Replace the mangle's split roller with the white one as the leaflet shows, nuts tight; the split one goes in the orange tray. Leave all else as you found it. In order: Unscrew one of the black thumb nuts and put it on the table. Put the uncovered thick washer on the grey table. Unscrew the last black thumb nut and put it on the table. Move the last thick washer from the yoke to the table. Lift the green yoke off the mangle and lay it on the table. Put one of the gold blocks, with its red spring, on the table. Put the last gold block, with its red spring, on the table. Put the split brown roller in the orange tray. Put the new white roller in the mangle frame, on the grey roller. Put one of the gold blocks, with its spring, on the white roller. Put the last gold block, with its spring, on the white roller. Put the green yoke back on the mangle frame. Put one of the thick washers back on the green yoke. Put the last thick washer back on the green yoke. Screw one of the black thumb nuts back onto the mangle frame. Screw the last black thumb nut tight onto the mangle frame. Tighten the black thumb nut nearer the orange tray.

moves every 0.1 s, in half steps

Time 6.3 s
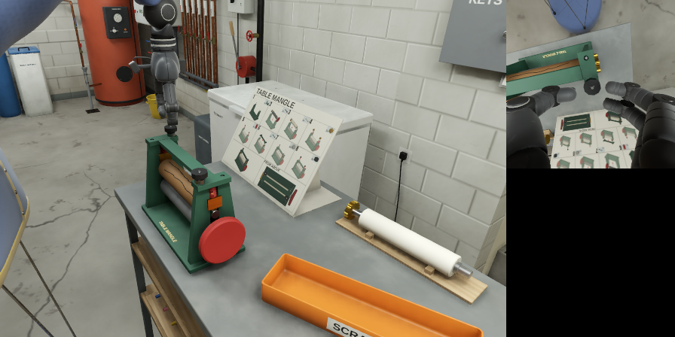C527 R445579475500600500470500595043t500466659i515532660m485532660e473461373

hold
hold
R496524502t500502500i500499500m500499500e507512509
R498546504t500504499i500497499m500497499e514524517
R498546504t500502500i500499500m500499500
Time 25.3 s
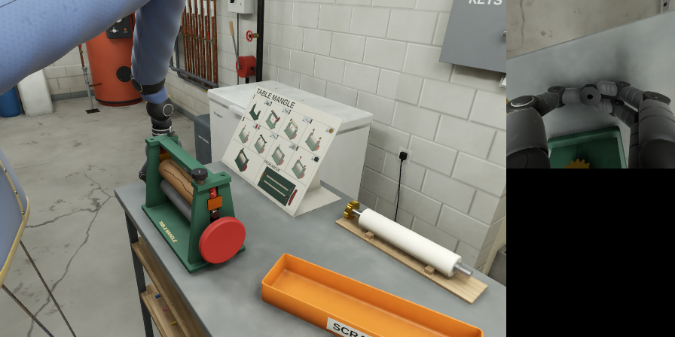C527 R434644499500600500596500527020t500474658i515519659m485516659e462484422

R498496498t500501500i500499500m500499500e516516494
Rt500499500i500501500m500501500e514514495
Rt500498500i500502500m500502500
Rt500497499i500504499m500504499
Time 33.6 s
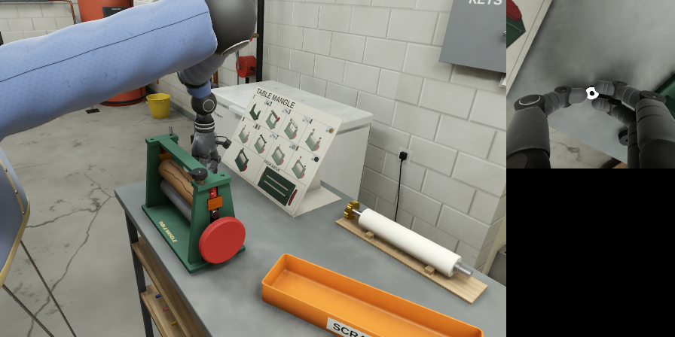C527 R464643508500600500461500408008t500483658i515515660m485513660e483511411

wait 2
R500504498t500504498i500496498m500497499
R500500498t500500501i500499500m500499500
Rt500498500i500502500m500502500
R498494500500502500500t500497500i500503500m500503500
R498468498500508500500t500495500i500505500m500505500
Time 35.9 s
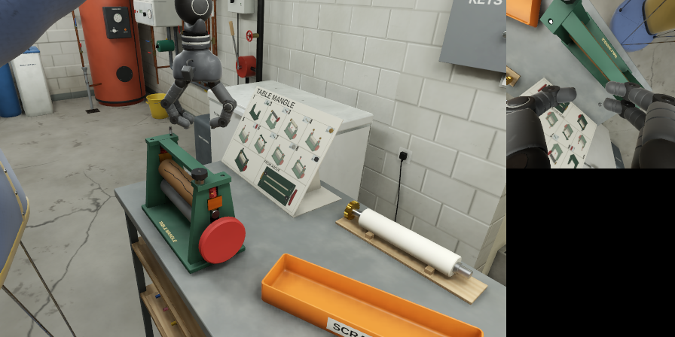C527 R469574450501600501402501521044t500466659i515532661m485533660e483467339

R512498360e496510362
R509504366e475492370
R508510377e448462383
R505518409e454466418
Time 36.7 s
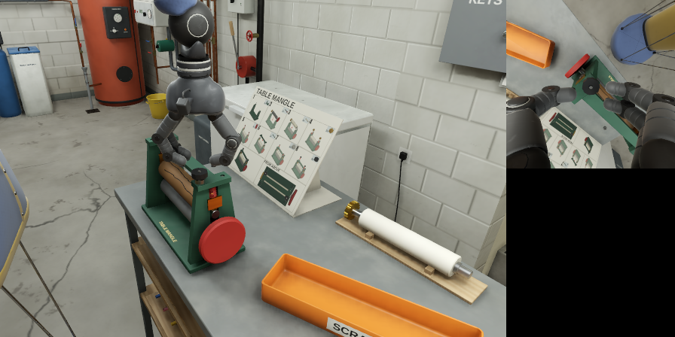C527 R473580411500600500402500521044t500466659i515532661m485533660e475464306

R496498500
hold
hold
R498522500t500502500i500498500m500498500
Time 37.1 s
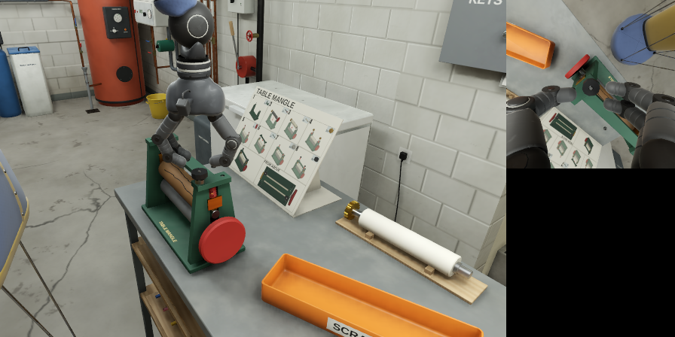C527 R473580411500600500402500521044t500466659i515532661m485533660e475464306

R498546500t500503499i500498499m500499500
R496546500t500501500m500498500
R496530500i500499500
R496512500
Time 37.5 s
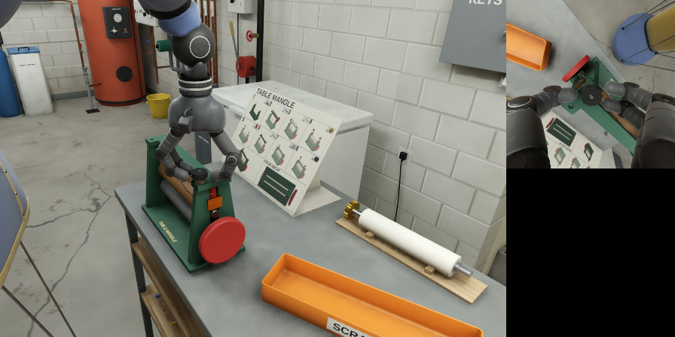C527 R473589411500600500402500521040t500468659i515531660m485531660e479469307

hold
hold
hold
Rt500504500i500496500m500496500
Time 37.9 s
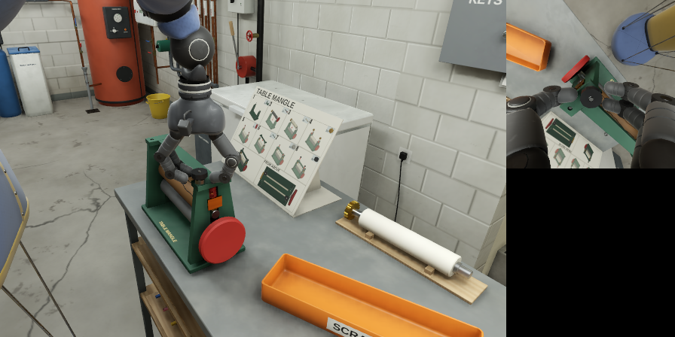C527 R473589411500600500402500521040t500468659i515530660m485530660e480469307

Rt500512500i500488500m500488500
R496498502i500488500m500488500
Rt500510500i500495500m500494500
Rt500497499m500500499
Rt500502496i500496497m500496497
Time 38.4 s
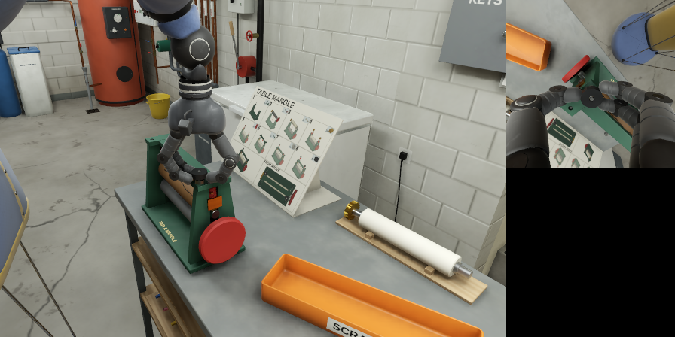C527 R473589411500600500402500521025t500475660i515522661m485523661e479469307

Rt500507494i500491495m500492496
Rt500512493i500490494m500490495
Ri500491496m500491496
Rt500513494i500489496m500489496
Rt500512495
hold
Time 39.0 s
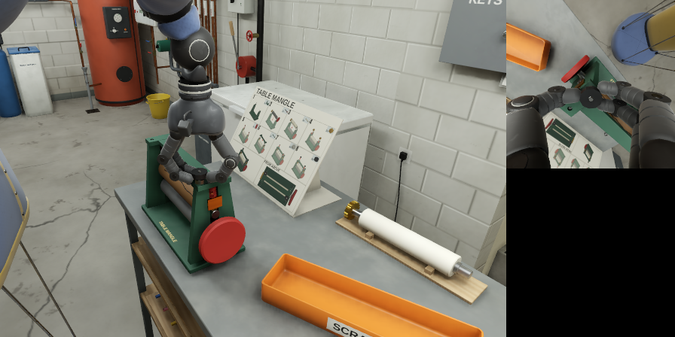C527 R473590411500600500402500521022t500475658i515520660m485520659e480469307

Rm500490496
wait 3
R498494500e496496496
hold
hold
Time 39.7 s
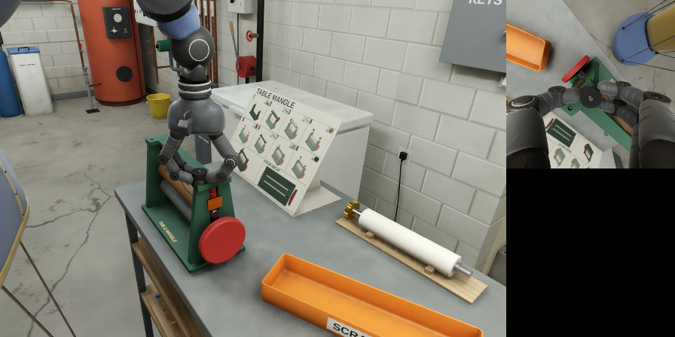C527 R473589411500600500402500521022t500475658i515520660m485520660e479468307

hold
R498496502500460500500
R498496502500420500500e496494500
R498496504500404500500
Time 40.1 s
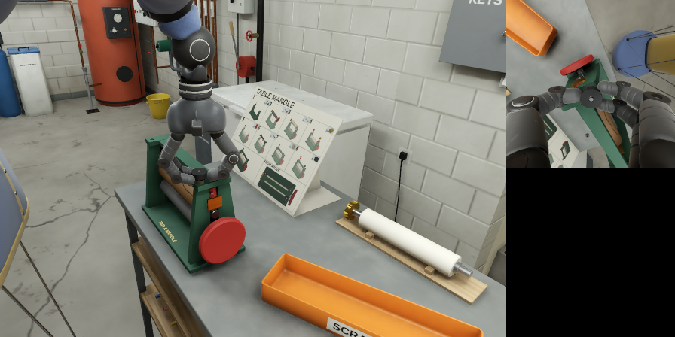C527 R473589411500600500401500484022t500475658i515520660m485520660e479468308

R498496504500404498500e494490501
R498496504500402500500
R498494504500400500500e492490501
R498496504500400500500
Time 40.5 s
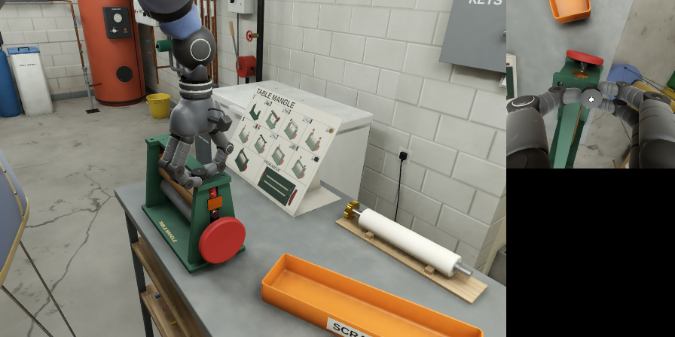C527 R473589411500600500429500430022t500475658i515520660m485520660e477465309

R496496502500424498500
R496496502500464500500
hold
R498496502
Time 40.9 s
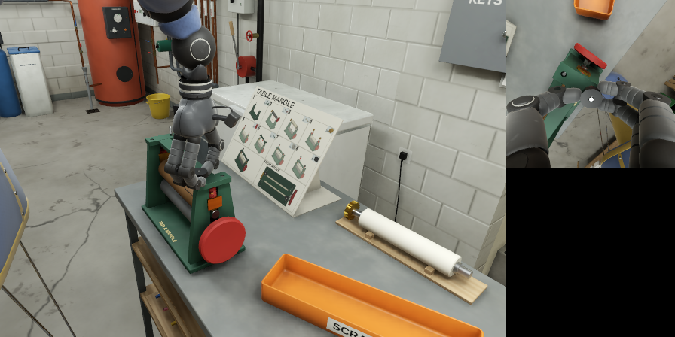C527 R473589411500600500457499410022t500475658i515520660m485520660e477465309

Rt500511495
R498494502t500505498i500495498m500495498
R498492502t500499500i500499500m500499500
R496488502t500498500i500501500m500501500
R496484502t500497499i500503499m500503499
R496482498t500497499i500503499m500504499e491492489
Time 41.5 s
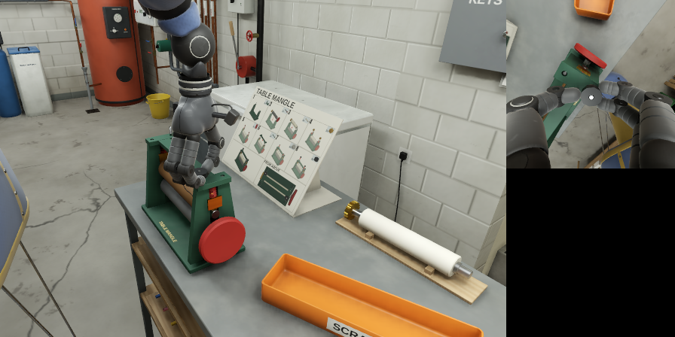C527 R473588411500600500457500410027t500473659i515522661m485522661e476464309

R493482493t500493500i500510499m500510499e488492483
R491484487t500489505i500517507m500517507e490494477
R488488483t500485515i500522518m500521518
R488492483t500483517i500518516m500517516
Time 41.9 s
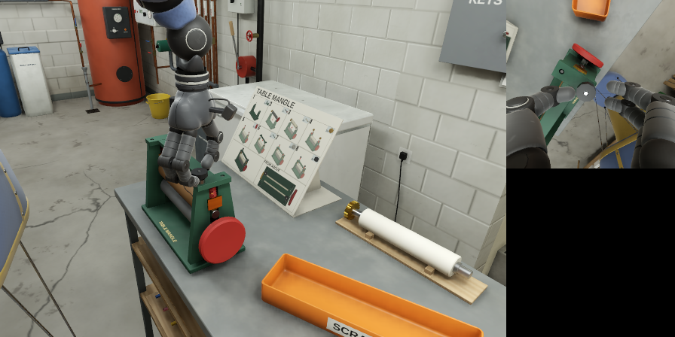C527 R472585409500600500456500410056t500461665i515539669m485539668e474462305

R488494485i500509509
R493496491i500503503m500503503
R496498496i500501501
R496498500
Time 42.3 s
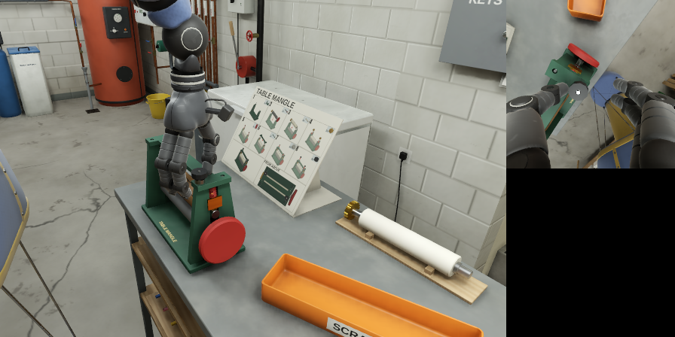C527 R471585406500600500456500410078t500449677i515549678m485549678e473462303

hold
hold
R480498498
R451498493
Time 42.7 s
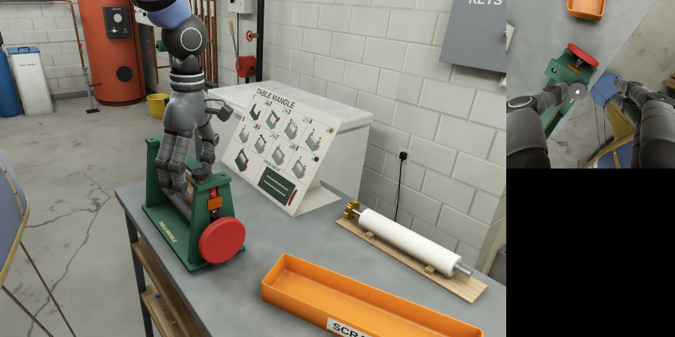C527 R469585406500600500456500410078t500449677i515549678m485549678e473462303

R441498476
R453496454e483502451
R482498442500500500500e481508434
R512498440t500504500e485518429
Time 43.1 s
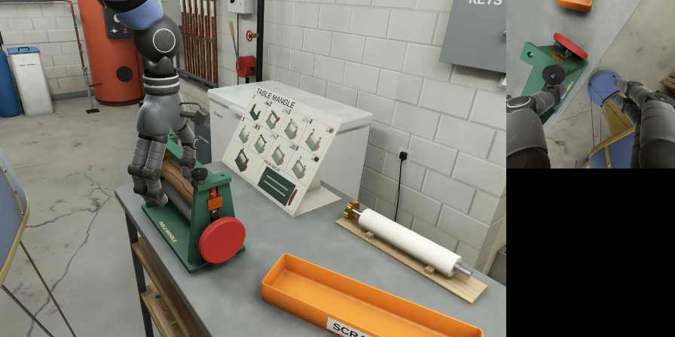C527 R461584400500600500457500410080t500446677i515549678m485549678e470462295

R540498458t500504500e495522446
R557498486e504518476
R554500519t500499500e513510511
R539498546e518500538
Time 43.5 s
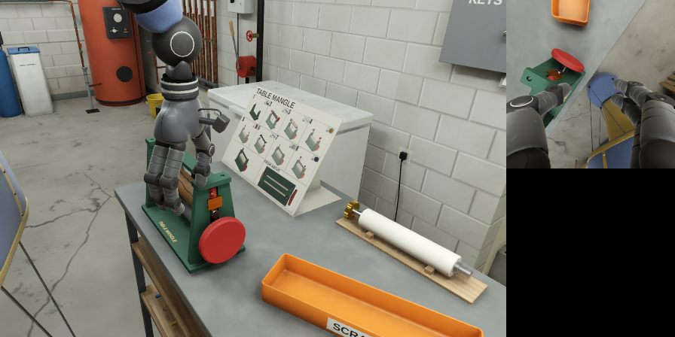C527 R471585394499600501457500410074t500453676i515549678m485549678e470465290

R512496559t500495501e519494552
R480496562e516490555
R452496545t500493500e508490539
R434496519e500492516
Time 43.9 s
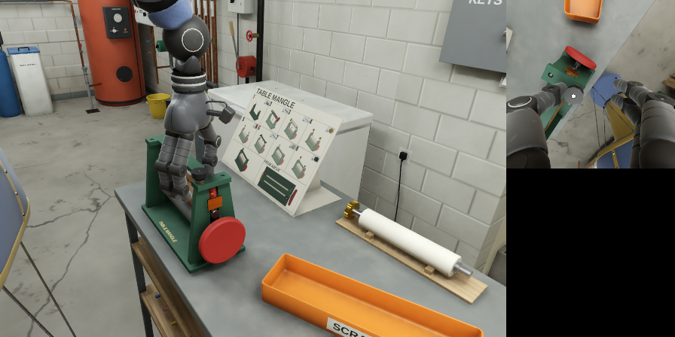C527 R470584405500600499455500410081t500446677i515549678m485549678e472462301

R438496484e492498483
R456498458t500504500e487506453
R484498443t500504500e487516435
R512500442t500506500e489522431
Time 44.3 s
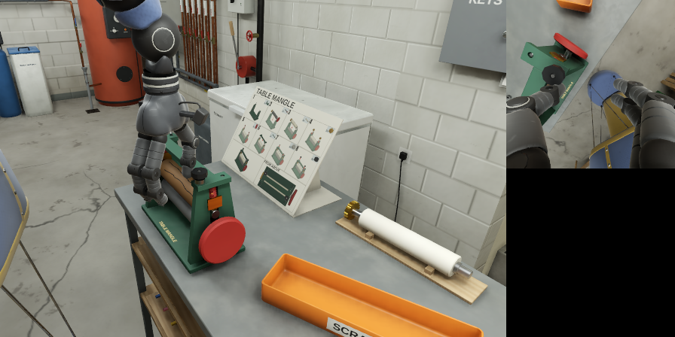C527 R460584400501600500457500410083t500444677i515549678m485549678e470462295

R542498460t500506500e495522448
R559498486e503518474
R554498517e511510511
R539498546t500497500e518500538
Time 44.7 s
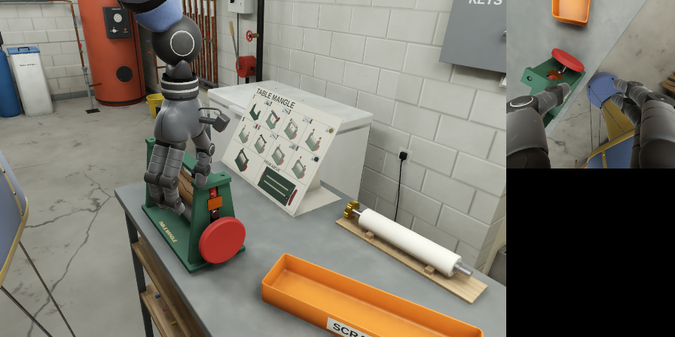C527 R469584393500600501457500410074t500452677i515549678m485549678e470465290

R510498559t500496500e517492553
R482496562t500493501
R452496545t500493501
R434496519t500499500
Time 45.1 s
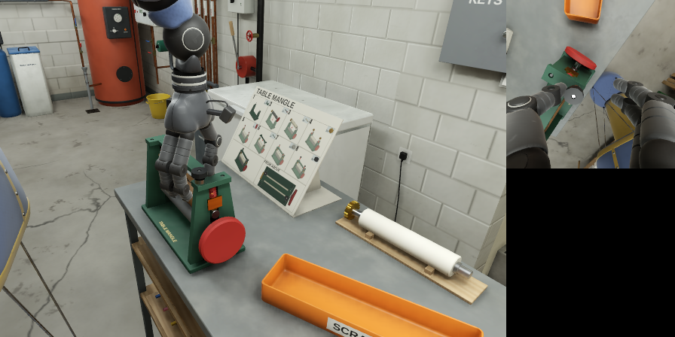C527 R470584404500600500455500410081t500446677i515549678m485549678e472463301

R436498486
R454498458t500504500e485504455
R484498443t500505500e483510435
R514498442e487518431
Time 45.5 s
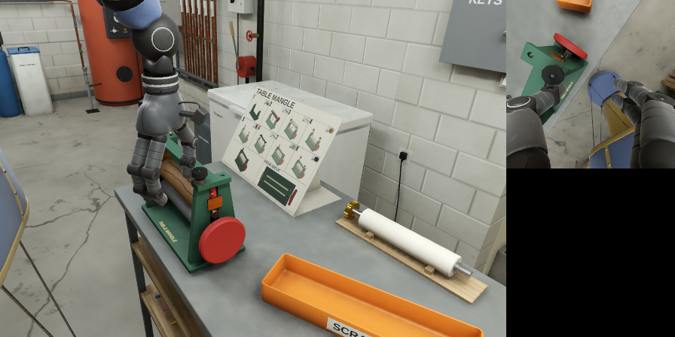C527 R460584398501600500457500410080t500446677i515549678m485549678e470462295

R540498460t500504499e495522448
R557500486e504520476
R554500519e513510511
R539496546t500498500e518500538
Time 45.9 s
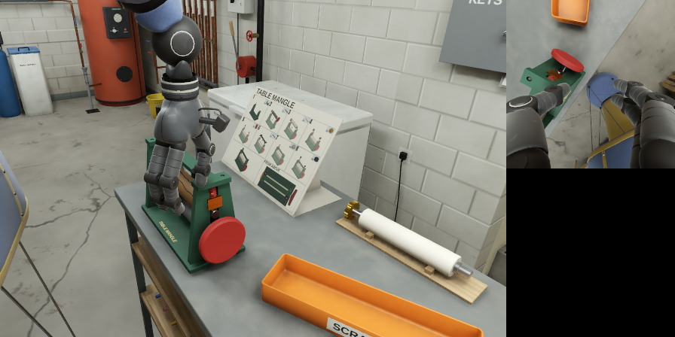C527 R471584394499600500457500410074t500453676i515549678m485549678e470465290

R510496559t500496501e517492553
R480496562t500494501e516490555
R452496545t500494501e508490539
R434496519e500492516
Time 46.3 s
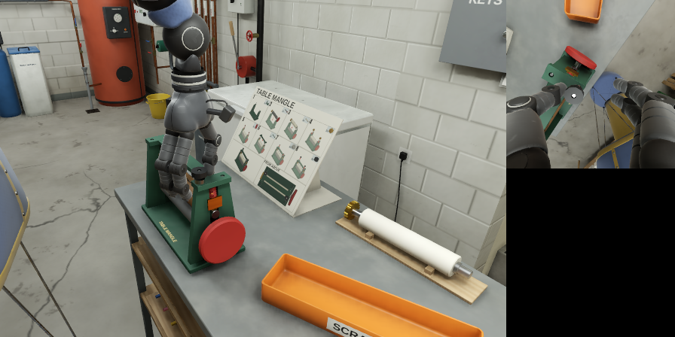C527 R470584405500600500455500410081t500446677i515549678m485549678e473463301

R438496484e492500481
R454498458t500504500e489508453
R482500443t500505500e487516435
R512500442t500506500e487520431
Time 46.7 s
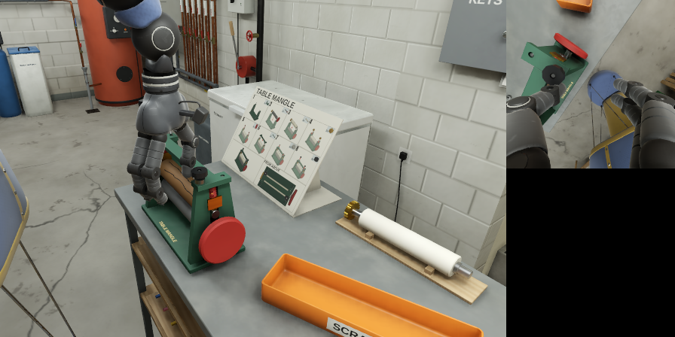C527 R460584398501600500457500410081t500446677i515549678m485549678e470463295

R540498460t500505500
R557498486
R554498519
R539498544t500497500
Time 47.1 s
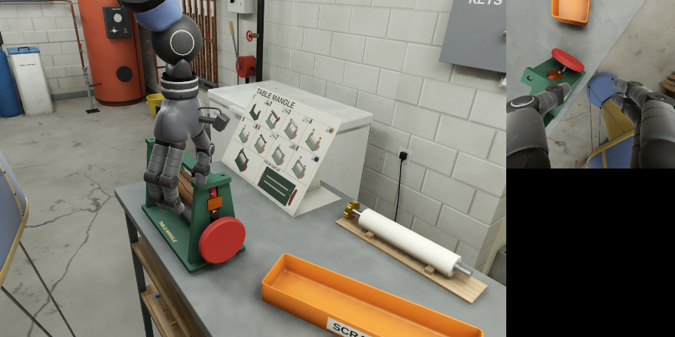C527 R469584393500600500457500410073t500453677i515549678m485549678e470466289

R512496559t500494500e518490555
R480496562t500492500e512484557
R450496547t500492500
R434496519
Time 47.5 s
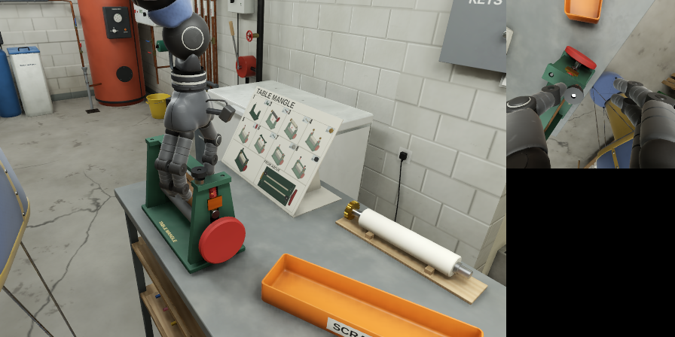C527 R470584405500600499455499410081t500445677i515549678m485549678e473463301

R440496484
R455498456t500503500
R482498445t500504500e484512437
R512498442t500507500e483516433
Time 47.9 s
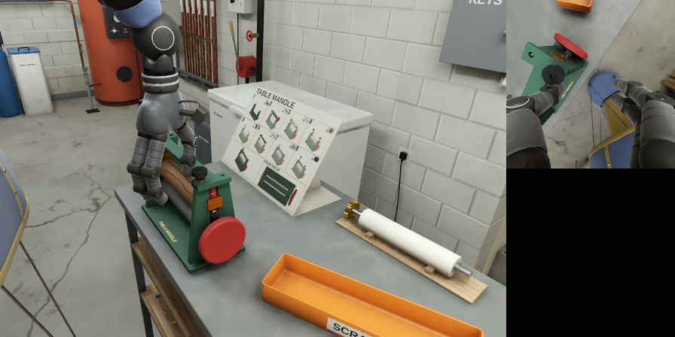C527 R460584398500600500457500410082t500445676i515549678m485549678e470463295

R542498460t500506500e493520448
R559500486e505520473
R554500519e513510511
R539498544t500498500e518498538
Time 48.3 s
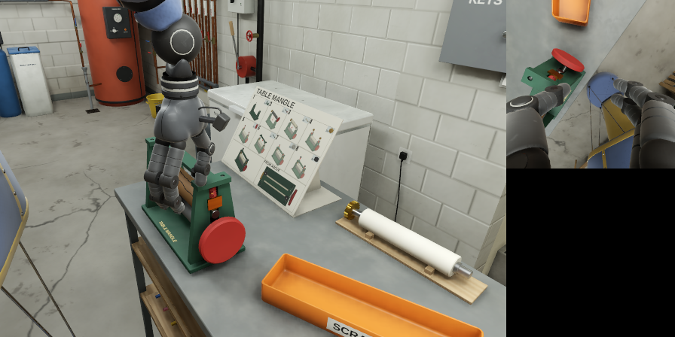C527 R469584393500600500457500410074t500453676i515549678m485549678e470466289

R510496559t500495500e517492553
R480496562t500494500e516490555
R452496547t500493501e508490539
R434496519t500499500e500492516
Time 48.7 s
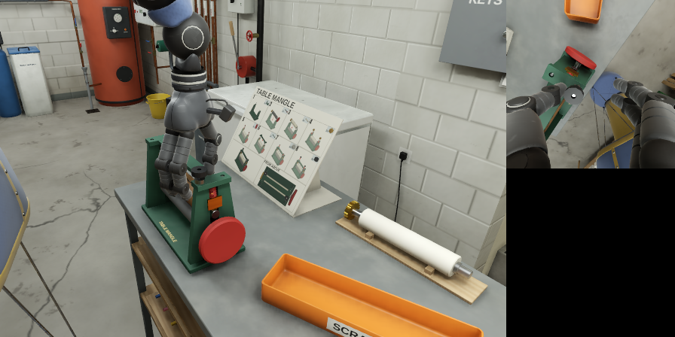C527 R470584405500600500455500410081t500446676i515549678m485549678e473463301

R438496484e492500481
R453498456t500504500e487506453
R482498445
R512498442t500506500
